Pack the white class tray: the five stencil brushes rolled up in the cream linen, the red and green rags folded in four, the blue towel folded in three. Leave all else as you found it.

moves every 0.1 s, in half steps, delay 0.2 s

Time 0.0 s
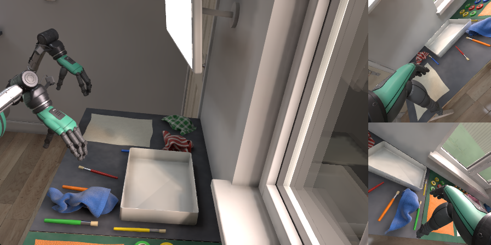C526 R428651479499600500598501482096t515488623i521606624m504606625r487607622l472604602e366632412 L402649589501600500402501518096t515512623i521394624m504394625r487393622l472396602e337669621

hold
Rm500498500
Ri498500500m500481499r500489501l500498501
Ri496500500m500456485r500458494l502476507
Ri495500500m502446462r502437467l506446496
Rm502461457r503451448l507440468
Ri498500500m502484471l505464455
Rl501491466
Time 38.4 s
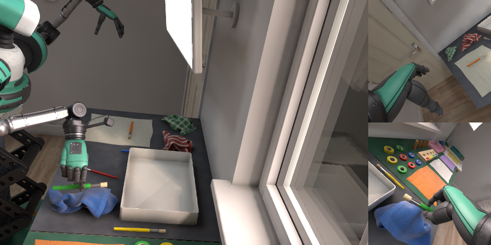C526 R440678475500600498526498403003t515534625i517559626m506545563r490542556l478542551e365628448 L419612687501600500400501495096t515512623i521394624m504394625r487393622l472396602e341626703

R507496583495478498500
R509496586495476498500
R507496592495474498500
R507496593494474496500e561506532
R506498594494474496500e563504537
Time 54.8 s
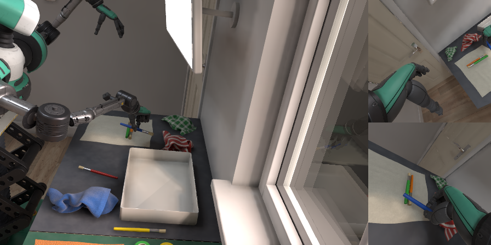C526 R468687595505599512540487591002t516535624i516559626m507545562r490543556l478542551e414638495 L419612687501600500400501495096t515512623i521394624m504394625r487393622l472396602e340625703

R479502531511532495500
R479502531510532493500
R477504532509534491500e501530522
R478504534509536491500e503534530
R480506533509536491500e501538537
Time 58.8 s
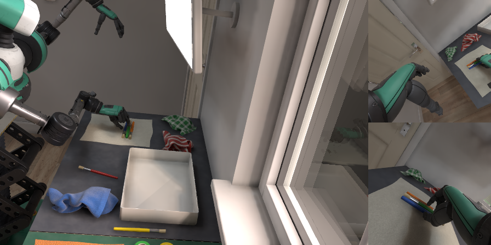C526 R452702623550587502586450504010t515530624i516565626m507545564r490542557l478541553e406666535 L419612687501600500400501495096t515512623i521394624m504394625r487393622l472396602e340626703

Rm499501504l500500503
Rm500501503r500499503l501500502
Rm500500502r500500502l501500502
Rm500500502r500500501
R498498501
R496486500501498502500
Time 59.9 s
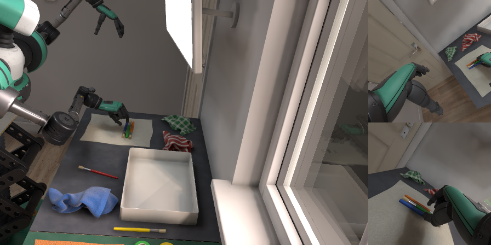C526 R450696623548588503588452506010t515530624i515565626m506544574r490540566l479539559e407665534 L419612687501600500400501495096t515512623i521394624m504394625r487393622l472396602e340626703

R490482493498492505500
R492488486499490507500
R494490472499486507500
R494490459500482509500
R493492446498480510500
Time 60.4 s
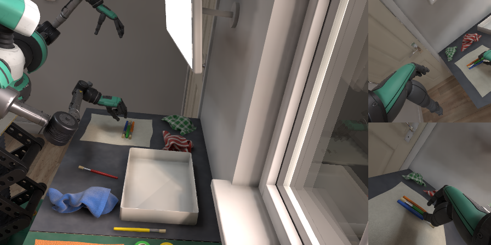C526 R448691621542590506589457513010t515530624i515565626m506544574r490540566l479539559e409662529 L419612687501600500400501495096t515512623i521394624m504394625r487393622l472396602e341626703

R493492437496476511500
R494492430496474511500e498480400
R496492423496472511500e490472392
R497494416494470511500e479470386
R497494411494470511500e470464386
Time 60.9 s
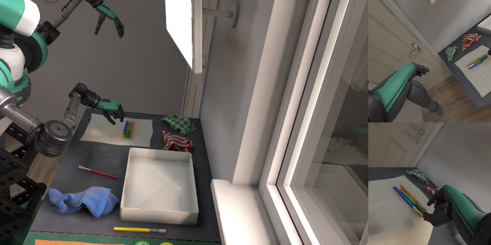C526 R446689605532594512588466533010t515530624i515565626m506544574r490540566l479539559e410660507 L419612687501600500400501495096t515512623i521394624m504394625r487393622l472396602e341626703

R495494408494468511500
R495496408492468510500
R497496407492468510500
R497498407490468511500
R498498409489468509500
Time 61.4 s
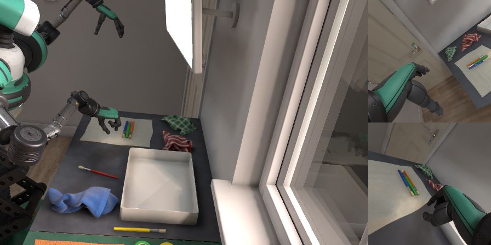C526 R444688580518597513577478559010t515530624i515565626m506544574r490540566l479539559e401650477 L419612687501600500400501495096t515512623i521394624m504394625r487393622l472396602e340626703

R498498413491470509500
R498498419493472508500
R499500426493474508500
R500500432492476506500
R499502441492478506500
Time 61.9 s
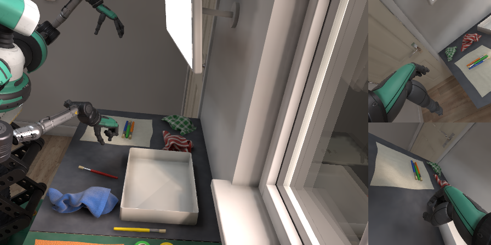C526 R443687557507599509559488580010t515530624i515565626m506544574r490540566l479539559e386638459 L419612687501600500400501495096t515512623i521394624m504394625r487393622l472396602e340626703

R499504450493480503500
R499508454493482503500
R498514457493484503500
R497520460495484502500
R499522463495484502500
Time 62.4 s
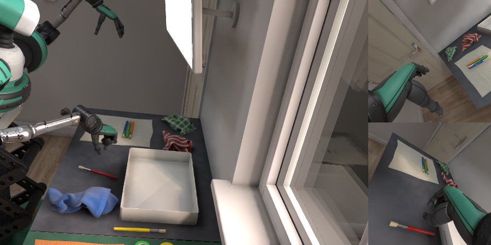C526 R442688542502600504543495590010t515530624i515565626m506544574r490540566l479539559e379635454 L419612687501600500400501495096t515512623i521394624m504394625r487393622l472396602e340626703

R498522466495486502500
R497520470496488502500
R498516477496490502500
R500510487
hold
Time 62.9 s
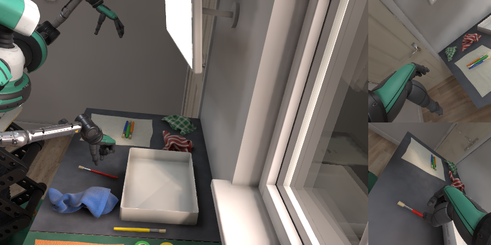C526 R441694533500600501530499595010t515530624i515565626m506544574r490540566l479539559e375635453 L419612687501600500400501495096t515512623i521394624m504394625r487393622l472396602e340626703

R500500500
hold
R500500500
R499512498500498500500
R499528498e505500502
R499532498
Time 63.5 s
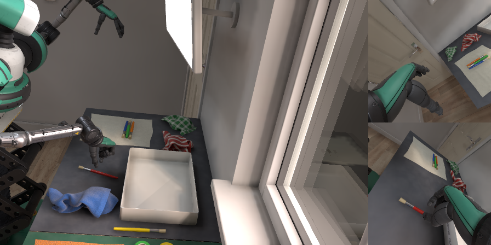C526 R442695532500600500529500596010t515530624i515565626m506544574r490540566l479539559e375635453 L419612687501600500400501495096t515512623i521394624m504394625r487393622l472396602e340626703

R500530500
R498524501
R499516498
R499510498
R500508500
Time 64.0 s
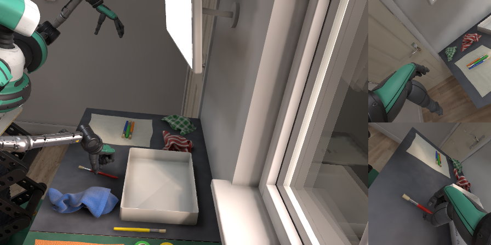C526 R441702532500600500528500596010t515530624i515565626m506544574r490540566l479539559e376636453 L419612687501600500400501495096t515512623i521394624m504394625r487393622l472396602e341626703

R500508500
R500506500
hold
hold
Rt500505500i501494500
hold
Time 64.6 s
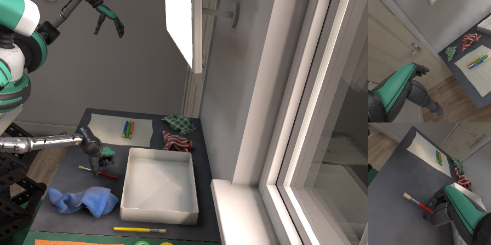C526 R441704532500600500528500596009t515530624i515564626m506544574r490540566l479539559e376637453 L419612687501600500400501495096t515512623i521394624m504394625r487393622l472396602e341626703

Rt500505500i501493499
Rt500504500i501492499
Rt499504500
Rt500503499i500497499
Rt501507497i501493497m500500498r500500498l500500498
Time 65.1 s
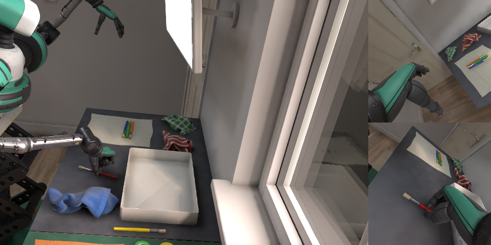C526 R442704532500600501528499596001t515535625i516558626m506544574r490540566l479539559e376637453 L419612687501600500400501495096t515512623i521394624m504394625r487393622l472396602e341626703

Rt501508497i501491497m500500497r500500497
Rt501509497i502490497m500500497r500500497l501500497
Rm500500497r500500497
Rm500500497r500500497l501501498
Ri501491497m500500497r500500497l500501498
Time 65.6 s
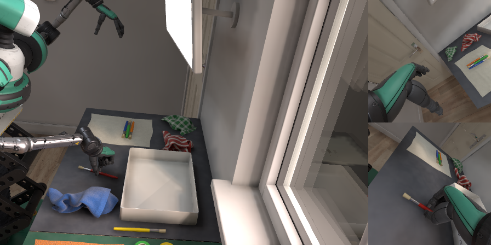C526 R441704532500600500528499596000t515536624i516557626m506544571r490540563l479539556e376637453 L419612687501600500400501495096t515512623i521394624m504394625r487393622l472396602e341626703

hold
R497498499m500500497r500501497l500500498
R499492498
R500484500m500500497r500501497l500501498
R500480500
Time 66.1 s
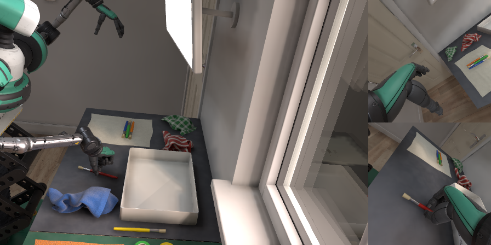C526 R441704532500600500528500596000t515536624i516557626m506544567r490541559l479540553e376637453 L419612687501600500400501495096t515512623i521394624m504394625r487393622l472396602e341626703

R500478500m500500497r500501498l500501498
R500476500
R501474506500502500500
R501472517500506500500
R503470531502514499500
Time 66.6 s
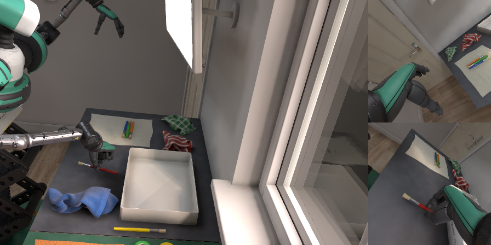C526 R441698532500600500529500596000t515536624i516557626m506544563r490542556l478541551e376636453 L419612687501600500400501495096t515512623i521394624m504394625r487393622l472396602e341626703

R506468548504522500500
R507466563505528498500
R506468572507532497500
R508472575507534497500
R508480575507534497500e546504529
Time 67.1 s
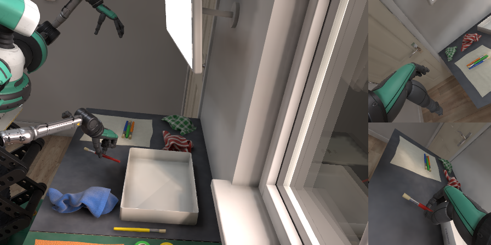C526 R443690544501600502546497589000t515536624i516557626m506544563r490542556l478541551e380635455 L419612687501600500400501495096t515512623i521394624m504394625r487393622l472396602e341626703

R510488575507532497500
R507496574505530496500
R509500577505530496500
R510502585505532496500
R512502589505534496500
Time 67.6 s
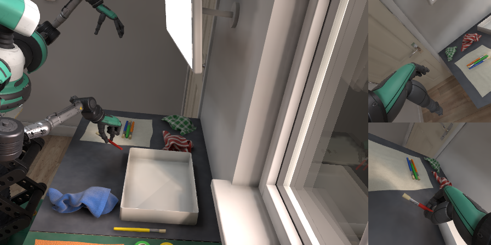C526 R445687564506600506570492571000t515536624i516557626m506544563r490542556l478541551e392638463 L419612687501600500400501495096t515512623i521394624m504394625r487393622l472396602e341626703

R512502594506534495500e561528591
R511506596505534496500e557526601
R512506598504534494500e550526614
R513508595502534495500e539524619
R511508592502532495500e530518618
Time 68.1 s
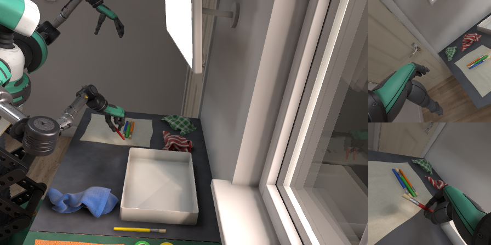C526 R449688589512599507588486546000t515536624i516557626m506544563r490542556l478541551e408646486 L419612687501600500400501495096t515512623i521394624m504394625r487393622l472396602e341626703

R510510585502530495500e518514613
R510512579501528497500e509512606
R507512569501524497500e500508597
R507512558500522496500e496506583
R507510545500518496500
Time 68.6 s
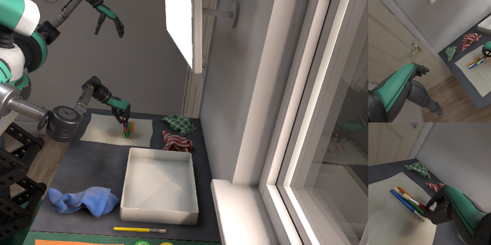C526 R452690613518598504596482520000t515536624i516557626m506544563r490542556l478541551e415650517 L419612687501600500400501495096t515512623i521394624m504394625r487393622l472396602e341626703

R503510531499512498500
R502512519500508500500
R502514508
R500516504500504500500
R501518502
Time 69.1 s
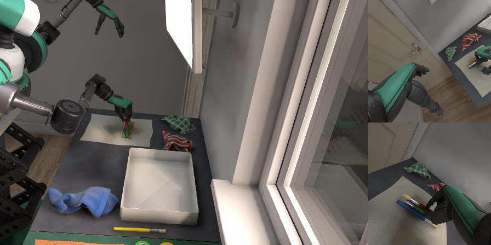C526 R454693622520598501598480508000t515536624i516557626m506544563r490542556l478541551e414652533 L419612687501600500400501495096t515512623i521394624m504394625r487393622l472396602e341626703

R501520502500502500500
R499520503
R499518503502502499500
R500514500
R500510500
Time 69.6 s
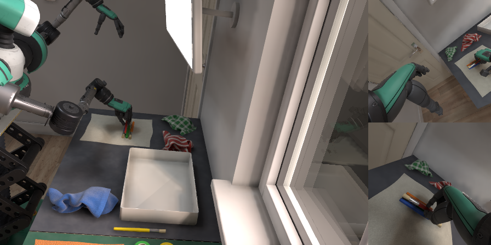C526 R454698623520598501598480506000t515536624i516557626m506544563r490542556l478541551e412654535 L419612687501600500400501495096t515512623i521394624m504394625r487393622l472396602e341626703

hold
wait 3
R500500500
R500502500
R497502499
hold
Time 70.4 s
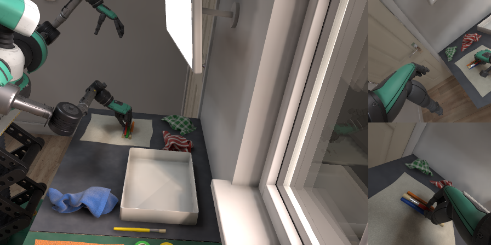C526 R454700623521598502598479505000t515536624i516557626m506544563r490542556l478541551e412655535 L419612687501600500400501495096t515512623i521394624m504394625r487393622l472396602e341626703

R500500500
hold
Rt501506499i501493498m500501500r500501500
Rt500502499i500498499m500501500
Rt500499500i500501500m500499500r500499500
Ri500502500m500499500r500499500
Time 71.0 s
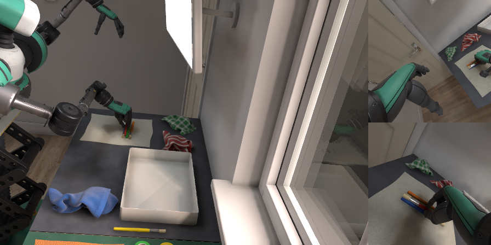C526 R454701623521598502598479505001t515535624i516557626m507545563r490543556l478541551e412655535 L419612687501600500400501495096t515512623i521394624m504394625r487393622l472396602e341626703

Rt500499500i500502500
Rt500498500i500502500
Rt500497500i499505500m500498503r500498502l500500503
Rt500497500i499504500m500499507r500499506l500499503
Rm500500505r500499505l501498506
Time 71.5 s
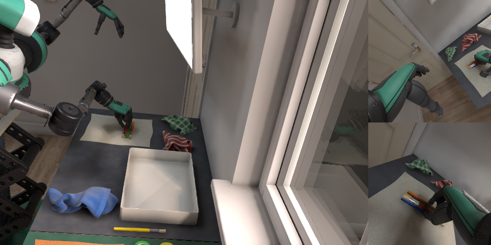C526 R454701623521598502598479505004t515533624i516560626m507544563r490542556l478541551e412655535 L419612687501600500400501495096t515512623i521394624m504394625r487393622l472396602e341626703

Rm500500503l500499503
Rm500500502r500500502l500500503
Rm500500502r500500502l500500502
Rm500500502r500500502
Rm500500502r500500502l500500502
Rm500500502r500500502
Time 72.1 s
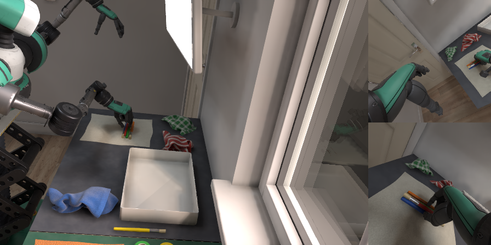C526 R454701623521598502598479505008t515531624i515564626m507543570r490540563l478540558e412655535 L419612687501600500400501495096t515512623i521394624m504394625r487393622l472396602e341626703

R499498498m499500502r500500502l501500501
R499490498498502501500l501499501
R500480500m500501502
R501472502501502502500e504484505
R500470500501504502500m500501501e506482504
R500470500
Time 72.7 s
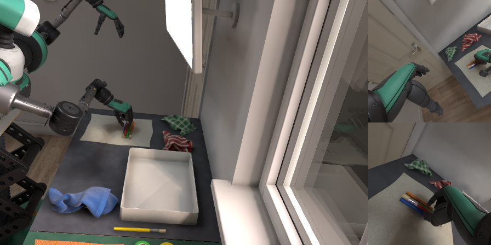C526 R454698623520598501598480504008t515531624i515564626m506543574r490540566l479539560e412655536 L419612687501600500400501495096t515512623i521394624m504394625r487393622l472396602e341626703

R499472498499504503500
R501472493499506503500
R503476483499508503500e508478494
R506478471502510504500e513470481
R507476457501512506500e514478472
